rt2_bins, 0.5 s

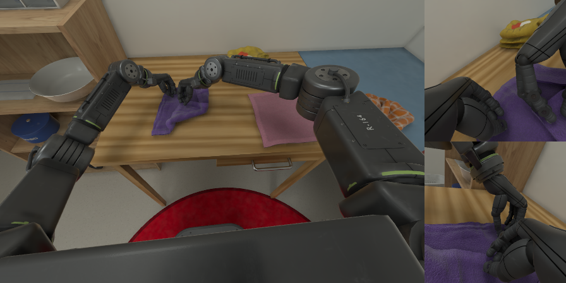R 606 57 809, -22 33 -92, 77 64 4, 6, tips 13 30 105, 18 49 105, 4 49 105, -11 49 103, -23 51 91. L 667 103 800, -8 -35 -93, -89 45 -9, 5, tips 13 -31 104, 17 -48 105, 3 -49 105, -11 -49 102, -23 -51 92. Base. Head -6 57. Camera 124 -6 1263, 53 -5 -84, -10 -100 0

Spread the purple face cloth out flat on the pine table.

0 128 128 128 128 128 128 234 128 128 128 128 128 128 128 128 128 128 128 128 128 128 128 128 126 124 128 128 128 238 128 128 128 128 128 128 128 128 128 128 128 128 128 128 128 128 128 128 128 128
